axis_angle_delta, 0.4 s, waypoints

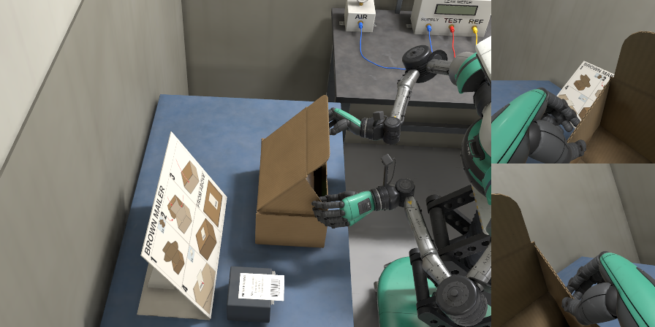R 526 -151 182, 86 35 -38, 46 -84 27, 0, tips 16 38 124, 20 55 125, 4 50 125, -12 50 121, -27 49 109. L 515 129 182, 86 -32 -40, -45 -85 -28, 20, tips 15 -30 125, 21 -64 126, 4 -65 126, -13 -65 122, -28 -67 109. Base. Camera 641 1223 1433, 5 -70 -71, -100 -7 1

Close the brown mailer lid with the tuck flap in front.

right position: 0.2 0.0 -0.4; rotation: -0.50 0.78 0.38 1.0; thumb: -0.4 1.8 -0.7; index: 0.0 -1.1 -0.4; middle: 0.0 -0.2 -0.1; ring: 0.0 -0.1 0.0; little: 0.0 0.1 0.1
left position: -2.6 1.7 2.6; rotation: 0.65 0.73 0.19 7.1; gripper: 3.2; thumb: 0.0 0.5 0.0; index: 0.0 -0.5 0.0; middle: 0.0 -0.4 0.0; ring: 0.0 -0.4 0.0; little: 0.0 -0.4 0.0
base: 0.0 0.0 0.0
